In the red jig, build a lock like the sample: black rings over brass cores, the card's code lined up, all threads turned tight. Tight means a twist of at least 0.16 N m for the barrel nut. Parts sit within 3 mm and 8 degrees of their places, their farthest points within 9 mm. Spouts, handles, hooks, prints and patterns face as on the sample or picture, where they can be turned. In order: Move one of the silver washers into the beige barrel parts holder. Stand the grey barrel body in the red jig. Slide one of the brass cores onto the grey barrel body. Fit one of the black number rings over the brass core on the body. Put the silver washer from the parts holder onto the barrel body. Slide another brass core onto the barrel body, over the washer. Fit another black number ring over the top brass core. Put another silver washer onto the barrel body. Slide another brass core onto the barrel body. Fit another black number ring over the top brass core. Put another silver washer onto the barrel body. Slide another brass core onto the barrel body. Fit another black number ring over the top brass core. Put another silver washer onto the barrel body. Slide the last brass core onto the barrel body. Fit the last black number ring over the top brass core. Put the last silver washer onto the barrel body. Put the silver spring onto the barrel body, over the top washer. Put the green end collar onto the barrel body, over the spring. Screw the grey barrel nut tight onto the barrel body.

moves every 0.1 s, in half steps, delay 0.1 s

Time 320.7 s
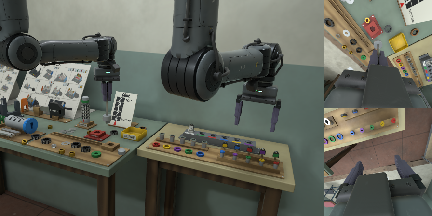C516 R575566439500600500590500457094e516517371 L446569507501600500588499548009e403517429

L461514518499418502500
L463522519502430501500
L467530517502446501500
L479530510500470500500
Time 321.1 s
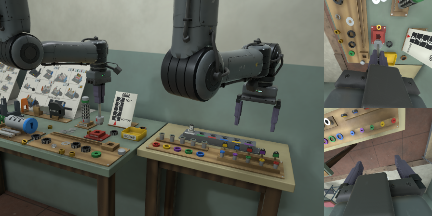C516 R575566439500600500590500457094e516517371 L437574511500600500546500589009e404517431

L493524505500490500500
L499514502500498500500
hold
L500500500
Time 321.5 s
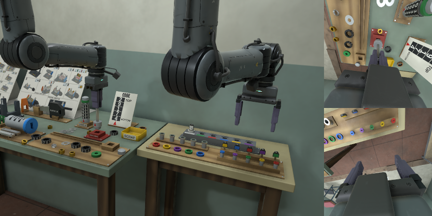C516 R575566439500600500590500457094e516517371 L435578512500600500538500593009e407517430

hold
hold
hold
hold
L498508499500498500500
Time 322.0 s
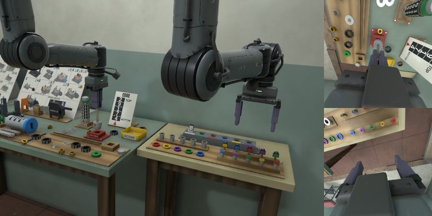C516 R575566439500600500590500457094e516517371 L436579512500600500538500592009e407517430

L498520499500496500500
L498528499500496500500
L500528500
L500520500
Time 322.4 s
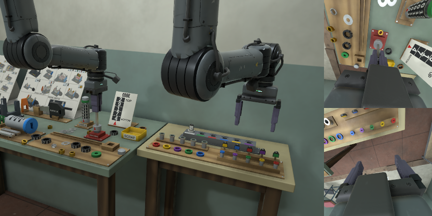C516 R575566439500600500590500457094e516517371 L435583512500600500536500593009e410517429

L500514500500500500521
hold
L500504500
hold
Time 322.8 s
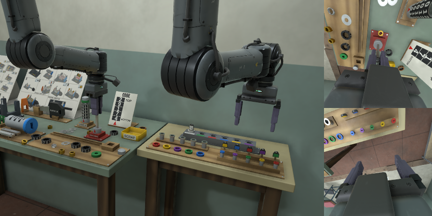C516 R575566439500600500590500457094e516517371 L435586512500600500536500593021e412516429

hold
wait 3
L500482500
L500464500
L498448499500506500500
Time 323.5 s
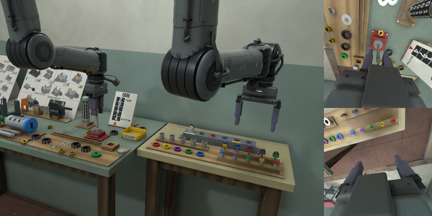C516 R575566439500600500590500457094e516517371 L435585512500600500536500593030e412516429

L496440494500514500500
L493452470500522500500
L488474440500530500500
L482494417497540501500
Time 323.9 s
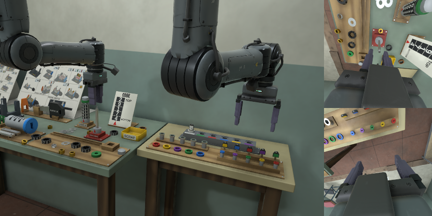C516 R575566439500600500590500457094e516517371 L434573509500600501545499589030e402517428

L480508407497548501500
L480518407500550500500
L480526407500550500500
L481536409500550500500
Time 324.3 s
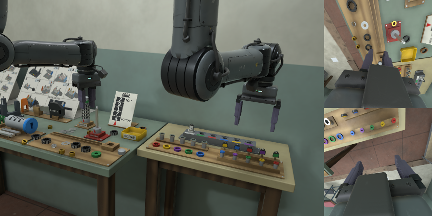C516 R575566439500600500590500457094e516517371 L430574490500600500573500569030e392516411

L483544415500548500500
L485556425500548500500
L485566436500544500500
L491568453500532500500
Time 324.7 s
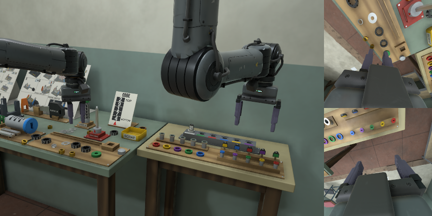C516 R575566439500600500590500457094e516517371 L426584471500600500593500536030e392510391

L495564470500520500500
L497548487500510500500
L499530497
L499516502e517502502
